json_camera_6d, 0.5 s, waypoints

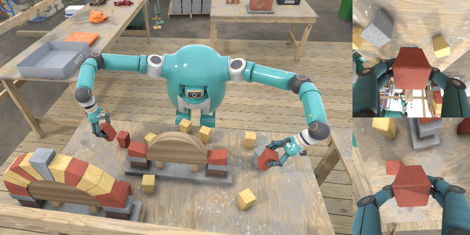R -366 63 1181, 21 69 69, -27 72 -64, 51, tips 0 -33 145, 12 34 146, -12 34 146. L 414 179 1016, -55 55 63, -18 66 -73, 51, tips 0 34 145, 12 -34 146, -12 -34 146. Base. Camera 1795, -4 -73 -68
{"right": {"position": [-0.366, 0.063, 1.181], "rotation": [0.938, 0.050, -0.342, -0.272, 0.717, -0.641], "gripper": 0.051, "thumb": [0.000, -0.033, 0.145], "index": [0.012, 0.034, 0.146], "middle": [-0.012, 0.034, 0.146]}, "left": {"position": [0.414, 0.179, 1.016], "rotation": [0.813, 0.519, 0.264, -0.182, 0.657, -0.732], "gripper": 0.051, "thumb": [0.000, 0.034, 0.145], "index": [0.012, -0.034, 0.146], "middle": [-0.012, -0.034, 0.146]}, "base": [0.000, 0.000, 0.000]}

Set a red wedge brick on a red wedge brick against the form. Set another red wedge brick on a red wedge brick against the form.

{"right": {"position": [-0.261, 0.065, 1.093], "rotation": [0.691, -0.434, -0.578, -0.136, 0.708, -0.693], "gripper": 0.037, "thumb": [0.000, -0.002, 0.134], "index": [0.012, 0.009, 0.140], "middle": [-0.012, 0.008, 0.140]}, "left": {"position": [0.275, 0.118, 1.010], "rotation": [0.358, 0.727, 0.585, -0.152, 0.664, -0.732], "gripper": 0.037, "thumb": [0.000, 0.003, 0.134], "index": [0.012, -0.009, 0.140], "middle": [-0.012, -0.009, 0.140]}, "base": [0.000, 0.000, 0.000]}
